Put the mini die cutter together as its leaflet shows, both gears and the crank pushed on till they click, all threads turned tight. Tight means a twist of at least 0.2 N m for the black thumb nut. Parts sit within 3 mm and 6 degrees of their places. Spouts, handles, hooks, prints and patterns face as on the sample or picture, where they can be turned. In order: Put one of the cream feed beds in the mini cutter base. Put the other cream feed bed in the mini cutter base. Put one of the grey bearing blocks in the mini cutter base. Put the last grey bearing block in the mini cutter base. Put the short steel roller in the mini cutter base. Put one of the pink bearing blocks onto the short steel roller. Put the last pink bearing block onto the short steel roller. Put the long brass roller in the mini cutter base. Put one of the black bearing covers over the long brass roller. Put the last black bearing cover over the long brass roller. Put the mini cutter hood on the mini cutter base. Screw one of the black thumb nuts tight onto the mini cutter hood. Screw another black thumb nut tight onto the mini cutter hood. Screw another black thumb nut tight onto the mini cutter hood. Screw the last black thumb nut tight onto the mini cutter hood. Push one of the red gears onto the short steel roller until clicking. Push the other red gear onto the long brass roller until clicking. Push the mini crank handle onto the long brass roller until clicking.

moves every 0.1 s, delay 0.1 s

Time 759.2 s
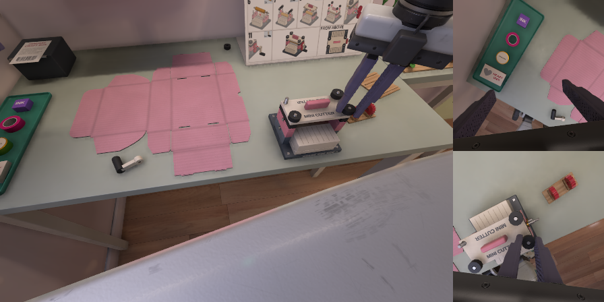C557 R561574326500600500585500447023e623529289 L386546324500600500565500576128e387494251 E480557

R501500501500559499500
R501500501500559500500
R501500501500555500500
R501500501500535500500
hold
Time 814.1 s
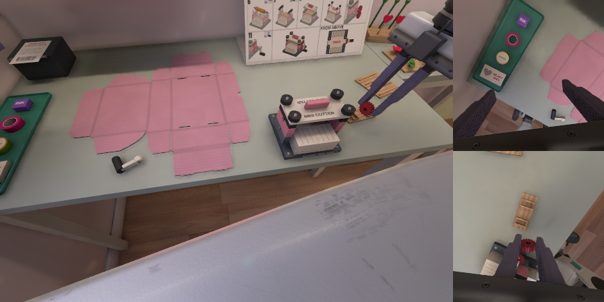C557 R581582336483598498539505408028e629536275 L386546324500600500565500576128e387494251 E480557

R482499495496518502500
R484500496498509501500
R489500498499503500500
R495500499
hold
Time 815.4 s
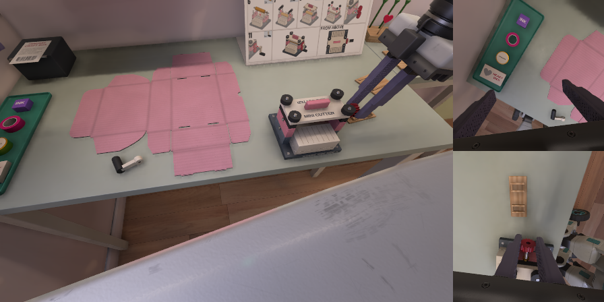C557 R572582334480598497516500401028e628535277 L386546324500600500565500576128e387494251 E480557

R490499499
R494500499
hold
hold
R500500500
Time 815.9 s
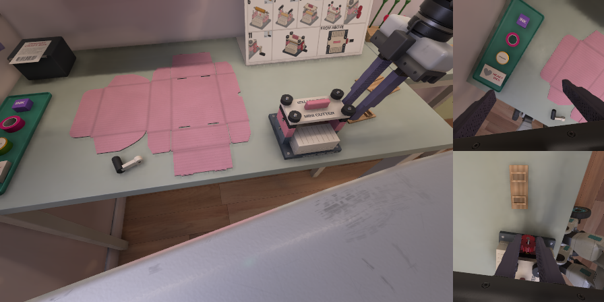C557 R568582333479598497516500401028e628534278 L386546324500600500565500576128e387494251 E481557

R499500500
R496500500
R493500499
R491500498500500501500
R491500498500500502500
R488500498499500503500
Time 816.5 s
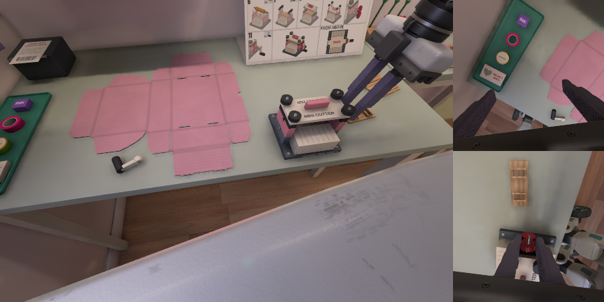C557 R566582333479598497515500401028e628533279 L386546324500600500565500576128e387494251 E481557

R485500497499500504500
R485500497
hold
hold
R491500498500499503500
R496500499500499502500
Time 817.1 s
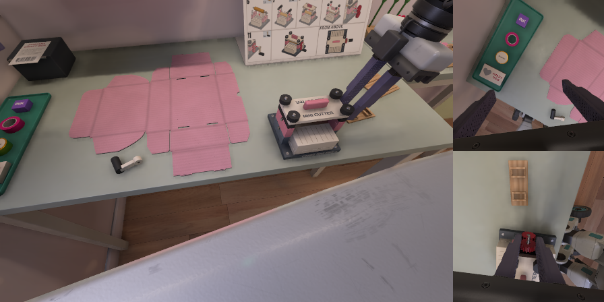C557 R565582333480598497515500401028e627532280 L386545324500600500565500576128e386494251 E480557

R501500500500499501500
R505500501
R505500501
R504500500 L501500501
L502500501
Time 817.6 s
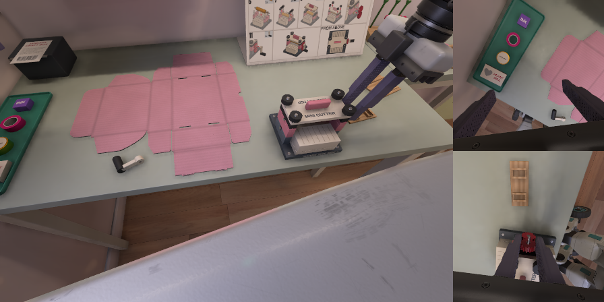C557 R567582333479598497516500401028e628533279 L386546324500600500565500576128e387494251 E481557

hold
R504500500
R501500500
R499500500 L500499499
R498500500 L499499499
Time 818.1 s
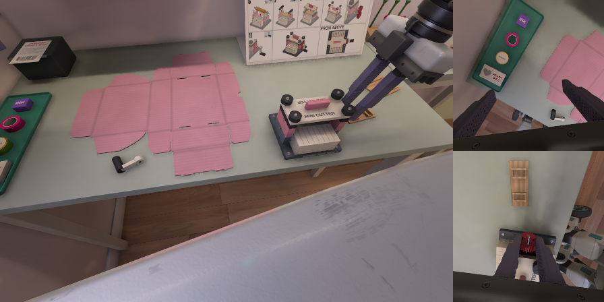C557 R567582333479598497516500401028e628533279 L387546324500600500565500576128e387494251 E481557

R498500500500500499510
R499500500500500499509
hold
hold
hold
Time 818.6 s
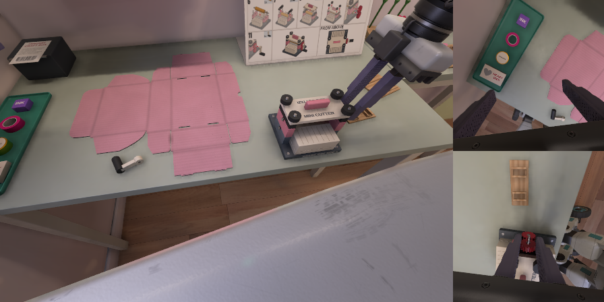C557 R566582333479598497516500401028e628533279 L386546324500600500565500576128e387494251 E481557

hold
hold
hold
R504491500
R508480501
R507471501501498500500
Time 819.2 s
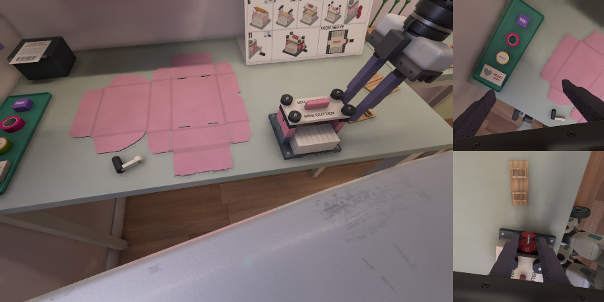C557 R567580333480598497516500401037e628533279 L386546324500600500565500576128e387494251 E480557

R498466501501493500494
R477471498502486500500
R456479495503480500500
R443488493504477500500
R438494491504476500500e476471531
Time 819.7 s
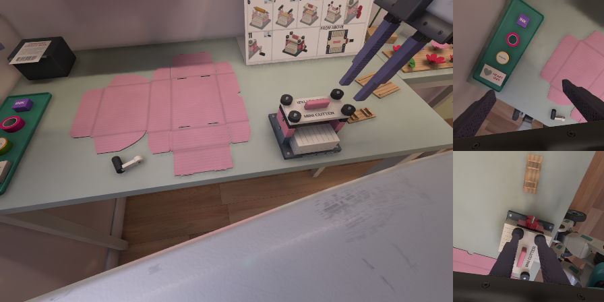C557 R558565332480598496535503406037e624525287 L386546324500600500565500576128e387494251 E480557

R437499490504476501500e471471531
R437502491504476501500e466474532
R437505490504475501500e461477532
R437507489504475502500e456481531 L500501500
R437509489504475502500e452485529
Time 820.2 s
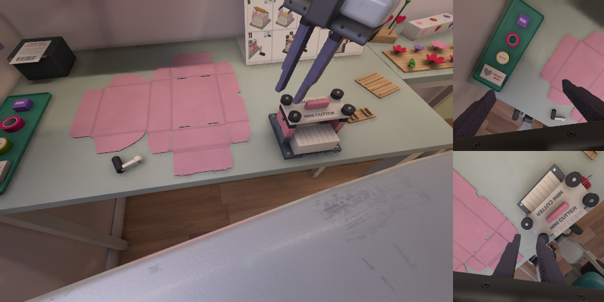C557 R524565327484599495573509433031e605510306 L386545324500600500565500576128e387494251 E480557

R438512488504475502500e448489527
R438514487503474501500e445494525
R439514487503474502500e442497521
R439515488504474502500
R439515488504474502500
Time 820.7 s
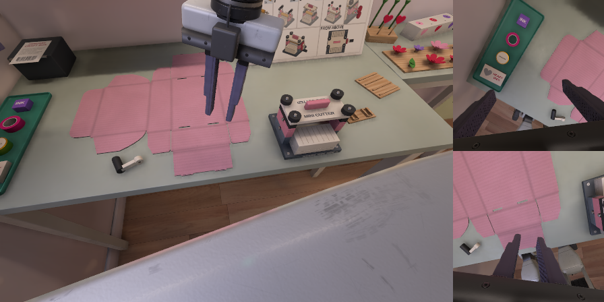C557 R490571320486599493596512476031e575504320 L386546324500600500565500576128e387494251 E480557

R438515488503474502500
R438515489503474502500
R439516489504474502500
R440517489504474502500
R444518490503476502500
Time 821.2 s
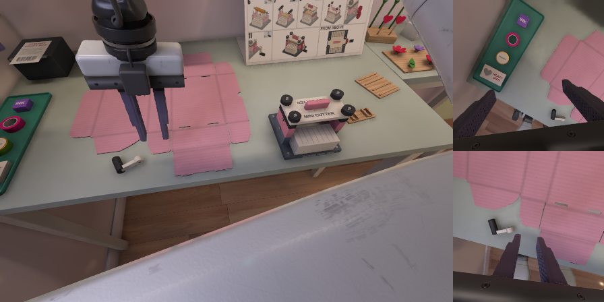C557 R457580313488599492596514526031e540509323 L386546324500600500565500576128e387494251 E480557

R452518493503480502500
R467517496502487502500
R482515499501493501500
R492510501501497501500
hold
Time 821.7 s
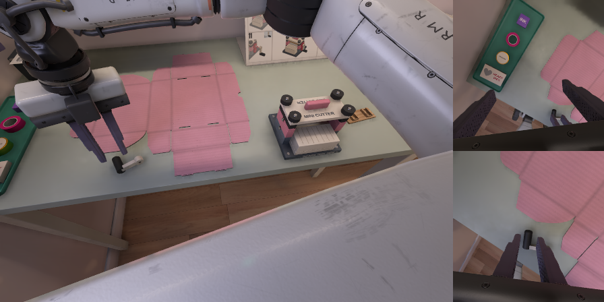C557 R435589308489599492582514555031e517518317 L386546324500600500565500576128e387494251 E481557

R500500501
hold
hold
hold
R500506500
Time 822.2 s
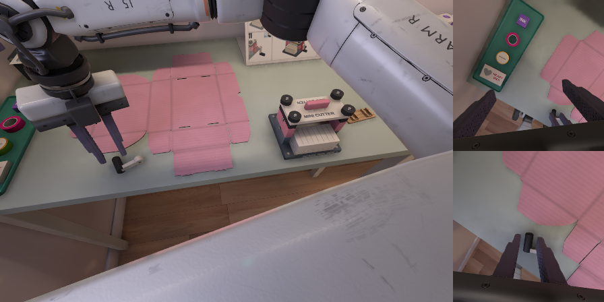C557 R435590309489599492582514556031e517518317 L386546324500600500565500576128e387494251 E481557

R499513499
R499515499
R499512499
R500507500
hold
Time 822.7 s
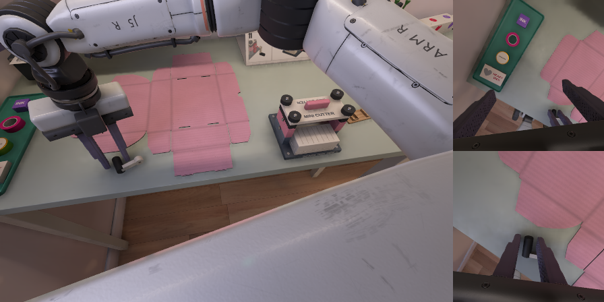C557 R434596308489599492582514556031e517521317 L386546324500600500565500576128e387495251 E480557

hold
R500500500500500500469
hold
hold
hold
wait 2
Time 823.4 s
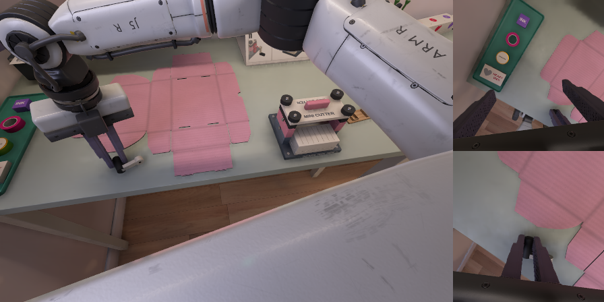C557 R434596308489599492582514556016e517521317 L386546324500600500565500576128e387495251 E480557

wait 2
R500489500
R503478501500501500500
R517470505500505499500
R534469510499510498500
R549475515498515497500e544478513
